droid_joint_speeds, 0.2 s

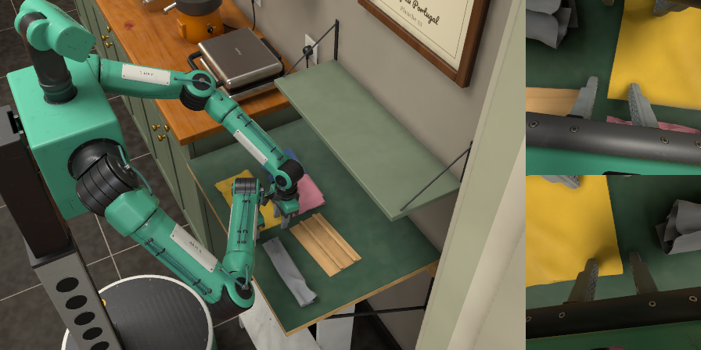R joints 31 36 -64 108 42 -85 61, 454 -149 14, 5 5 -100, -1 -100 -5, 41. L joints 72 -15 -117 47 98 -67 -116, 552 -154 14, -14 4 -99, 0 100 4, 40. Torso joints 765. Base. Camera 25 -1251 1504, 28 63 -72, 89 -45 -5

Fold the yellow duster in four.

[-0.01, 0.00, 0.02, -0.01, 0.04, 0.03, -0.02, 0.67, 0.01, 0.03, 0.00, 0.04, 0.00, 0.00, 0.01, 0.68, -0.001, 0.000, 0.000, 0.00]
